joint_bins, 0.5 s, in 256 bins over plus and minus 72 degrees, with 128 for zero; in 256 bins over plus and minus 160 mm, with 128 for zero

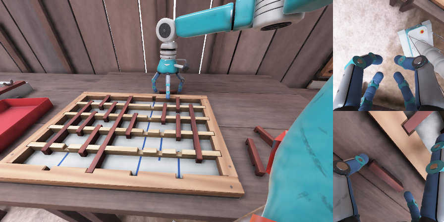R joints 48 58 -55 78 81 -81 -21, 484 -389 25, -7 8 -99, 69 73 1, 89, tips 0 -51 123, 90 0 113, 0 51 123, -96 0 109. L joints 81 79 -73 120 -80 85 -7, 389 303 226, -1 0 -100, 41 -91 0, 31, tips 0 22 123, 22 0 123, 0 -22 123, -22 0 123. Torso joints 491. Base. Head -43 38. Camera 140 -59 277, 58 -54 -61, -68 -73 0

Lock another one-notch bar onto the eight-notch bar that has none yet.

131 133 131 134 131 122 131 181 128 128 128 128 128 128 128 128 128 128 128 128 128 128 128 128 128 128 128 63 128 128 128 128 128 128 128 128 128 128 128 128 128 128 128 128 128 128
